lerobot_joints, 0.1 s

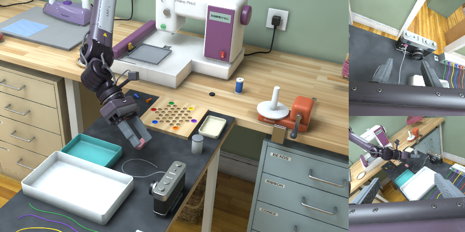R joints 9 55 9 138 -69 23 -94, 360 -86 1119, 13 91 -40, 92 -26 -29, 110. L joints 9 84 -59 128 19 -42 -78, 458 296 879, 80 1 -60, 29 -88 37, 57. Torso joints 735. Camera 1125 -340 1579, -54 62 -56, 74 67 3
{"right_j1.pos": 8.8, "right_j2.pos": 55.5, "right_j3.pos": 9.1, "right_j4.pos": 137.9, "right_j5.pos": -68.6, "right_j6.pos": 23.1, "right_j7.pos": -94.3, "right_grip.pos": 100, "left_j1.pos": 9.1, "left_j2.pos": 84.4, "left_j3.pos": -59.4, "left_j4.pos": 128.5, "left_j5.pos": 18.9, "left_j6.pos": -41.6, "left_j7.pos": -77.6, "left_grip.pos": 52, "t1.pos": 735.3}

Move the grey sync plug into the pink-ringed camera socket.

{"right_j1.pos": 8.9, "right_j2.pos": 55.5, "right_j3.pos": 8.9, "right_j4.pos": 137.9, "right_j5.pos": -68.6, "right_j6.pos": 23.1, "right_j7.pos": -94.3, "right_grip.pos": 100, "left_j1.pos": 8.6, "left_j2.pos": 86.6, "left_j3.pos": -59.6, "left_j4.pos": 130.7, "left_j5.pos": 19.7, "left_j6.pos": -42.0, "left_j7.pos": -77.1, "left_grip.pos": 83, "t1.pos": 735.2}
